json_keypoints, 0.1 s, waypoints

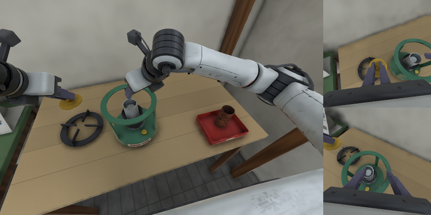R 519 -14 254, 53 27 -80, 44 -90 0, 80. L 522 226 270, 56 -9 -82, -17 -98 -1, 14. Base. Head -13 50. Camera 145 -17 584, 63 -14 -77, -22 -98 0
{"right": {"points": [454.7, -46.1, 349.9, 496.7, 30.7, 253.8, 540.8, -59.0, 253.4]}, "left": {"points": [454.0, 237.1, 368.5, 518.7, 209.2, 269.9, 524.7, 243.0, 270.2]}, "base": [0.0, 0.0, 0.000], "head": [-0.223, 0.873]}

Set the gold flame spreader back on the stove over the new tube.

{"right": {"points": [455.6, -113.3, 357.6, 501.6, -40.9, 259.9, 537.9, -134.1, 259.0]}, "left": {"points": [453.9, 172.7, 366.3, 517.6, 146.1, 267.7, 522.8, 165.4, 267.8]}, "base": [-0.3, -0.1, 0.000], "head": [-0.221, 0.871]}
